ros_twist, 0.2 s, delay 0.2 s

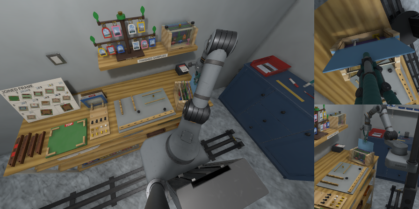R 472 -358 239, 0 0 -100, -98 -22 0, 7. Camera 5 145 863, 51 -18 -84, -34 -94 0

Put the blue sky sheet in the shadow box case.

twist: {linear: {x: 0.000, y: 0.000, z: -0.071}, angular: {x: 0.00, y: 0.00, z: 0.00}}
gripper: {position: 0.000}
